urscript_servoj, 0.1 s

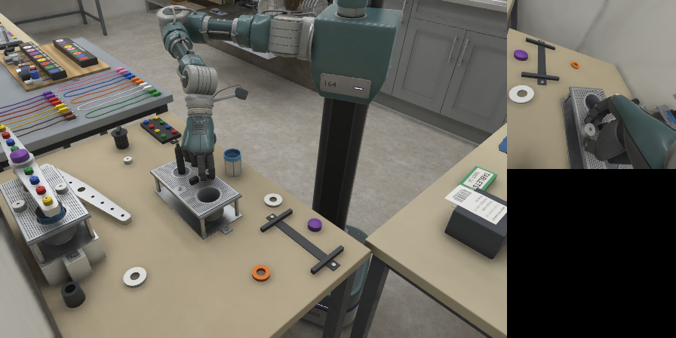R joints 104 86 -113 132 67 -49 30, 425 -234 887, 0 0 -100, 91 41 0, 22, tips 11 29 124, 25 64 125, 6 67 125, -10 41 56, -22 42 51. Torso joints 622. Base. Camera 1062 175 1458, -73 -33 -60, -40 91 -1
servoj([1.8204, 1.5031, -1.9747, 2.3077, 1.1764, -0.8626, 0.5173])
rq_move(198)
set_thumb([0.011, 0.029, 0.124])
set_index([0.025, 0.064, 0.125])
set_middle([0.006, 0.067, 0.125])
set_ring([-0.010, 0.041, 0.056])
set_little([-0.022, 0.042, 0.051])
set_torso([0.622])
set_base([0.000, 0.000, 0.0000])

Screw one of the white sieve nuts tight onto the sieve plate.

servoj([1.8192, 1.5012, -1.9762, 2.3049, 1.1772, -0.8655, 0.5148])
rq_move(149)
set_thumb([0.013, 0.021, 0.124])
set_index([0.024, 0.076, 0.125])
set_middle([0.006, 0.078, 0.125])
set_ring([-0.010, 0.040, 0.062])
set_little([-0.022, 0.041, 0.053])
set_base([0.000, 0.000, -0.0001])
